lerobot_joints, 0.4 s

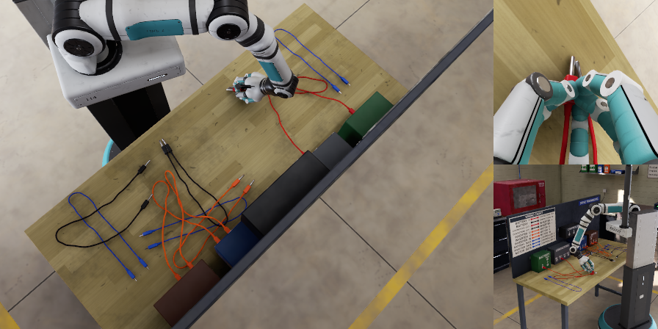R joints -73 80 77 -155 -64 117, 87 414 34, -54 -44 -72, -48 86 -17, 2, tips 0 -7 143, 10 -3 144, 4 5 142, -3 13 146, -15 -9 146. Torso joints 932. Base. Camera 759 124 1351, -27 15 -95, 37 93 4
{"j1.pos": -72.6, "j2.pos": 79.8, "j3.pos": 77.5, "j4.pos": -154.6, "j5.pos": -64.1, "j6.pos": 117.3, "grip.pos": 1, "thumb_x.pos": 0.0, "thumb_y.pos": -6.6, "thumb_z.pos": 143.4, "index_x.pos": 10.1, "index_y.pos": -3.2, "index_z.pos": 144.3, "middle_x.pos": 3.6, "middle_y.pos": 4.8, "middle_z.pos": 142.1, "ring_x.pos": -3.4, "ring_y.pos": 13.3, "ring_z.pos": 146.2, "little_x.pos": -14.9, "little_y.pos": -9.1, "little_z.pos": 145.7, "t1.pos": 931.9, "forward.pos": 0.0, "left.pos": 0.0, "turn_left.pos": 0.0}

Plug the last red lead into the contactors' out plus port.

{"j1.pos": -68.0, "j2.pos": 73.1, "j3.pos": 90.2, "j4.pos": -141.9, "j5.pos": -54.8, "j6.pos": 103.9, "grip.pos": 0, "thumb_x.pos": 0.0, "thumb_y.pos": 3.6, "thumb_z.pos": 137.0, "index_x.pos": -7.4, "index_y.pos": 2.7, "index_z.pos": 132.1, "middle_x.pos": -5.4, "middle_y.pos": -6.5, "middle_z.pos": 132.0, "ring_x.pos": 5.9, "ring_y.pos": -8.0, "ring_z.pos": 131.0, "little_x.pos": 4.1, "little_y.pos": 2.2, "little_z.pos": 132.6, "t1.pos": 931.9, "forward.pos": 0.1, "left.pos": 0.0, "turn_left.pos": 0.0}
